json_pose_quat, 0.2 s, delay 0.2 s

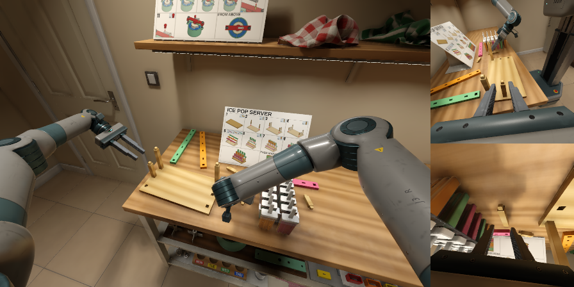R 603 12 915, 68 -21 -70, 29 96 0, 46. L 598 499 1003, -9 -85 -53, -99 10 0, 36. Base. Head 14 37. Camera 140 25 1490, 77 20 -60, 25 -97 0
{"right": {"position": [0.603, 0.012, 0.915], "rotation": [0.380, 0.135, 0.913, -0.057], "gripper": 0.046}, "left": {"position": [0.598, 0.499, 1.003], "rotation": [0.362, 0.586, -0.648, 0.325], "gripper": 0.036}, "base": [0.000, 0.000, 0.000], "head": [0.250, 0.645]}

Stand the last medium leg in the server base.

{"right": {"position": [0.604, 0.013, 0.890], "rotation": [0.374, 0.136, 0.916, -0.056]}, "left": {"position": [0.599, 0.499, 1.003]}, "head": [0.250, 0.647]}
